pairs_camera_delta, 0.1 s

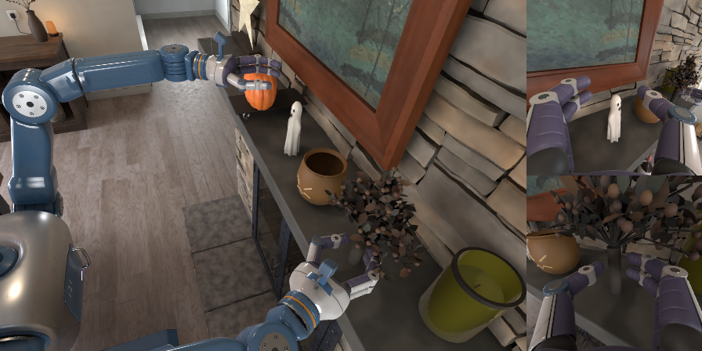R 160 126 543, 68 -45 58, 73 49 -48, 30, tips 0 -23 143, 12 25 145, -12 25 145. L 14 -228 716, 96 20 -17, -26 66 -70, 66, tips 0 42 146, 12 -41 147, -12 -41 147. Camera 1963, 4 -72 -69

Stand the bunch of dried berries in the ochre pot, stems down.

R: position x=+10 y=-8 z=+8 rotation rx=+0.3 ry=+0.4 rz=+0.2 grip=+13 thumb thumb_x=+0 thumb_y=-8 thumb_z=+2 index index_x=+0 index_y=+6 index_z=+2 middle middle_x=+0 middle_y=+6 middle_z=+2 | L: position x=+0 y=+0 z=+0 grip=+1 thumb thumb_x=+0 thumb_y=+0 thumb_z=+0 index index_x=+0 index_y=-1 index_z=+0 middle middle_x=+0 middle_y=-1 middle_z=+0
